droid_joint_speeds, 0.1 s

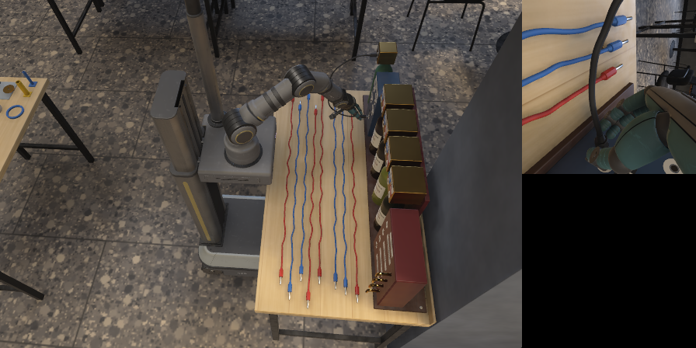R joints -26 56 10 89 18 -4 -98, 535 308 69, 63 -21 -75, 0 96 -27, 22, tips 13 22 105, 18 56 106, 4 56 105. Torso joints 576. Base. Camera 271 -875 1476, -9 52 -85, 100 8 -5

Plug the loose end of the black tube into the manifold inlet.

[0.02, 0.07, 0.09, 0.36, -0.34, -0.96, -0.07, 0.73, 0.000, 0.000, 0.000, 0.000, 0.000, 0.000, 0.000, 0.000, 0.000, 0.000, 0.000, 0.000, 0.00]
